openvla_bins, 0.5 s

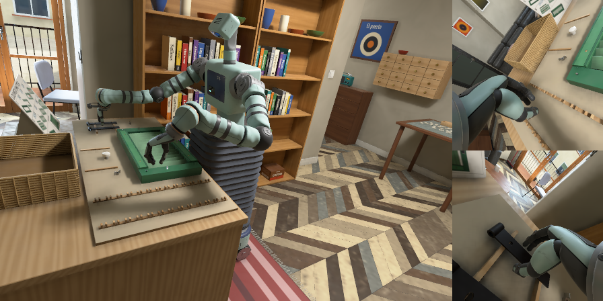R -710 -161 1534, -12 91 40, -50 -41 76, 38, tips 13 14 104, 20 64 105, 5 64 105. L -236 36 922, -13 91 41, 98 4 22, 12, tips 12 -27 104, 20 -51 105, 6 -52 105. Base. Camera 600, 13 -90 -40

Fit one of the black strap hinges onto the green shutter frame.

128 128 128 128 128 128 69 128 132 128 128 123 128 128 122 128 128 128 128 128 128 128 37 128 128 128 128 128 128 128 128 128 128 128 128
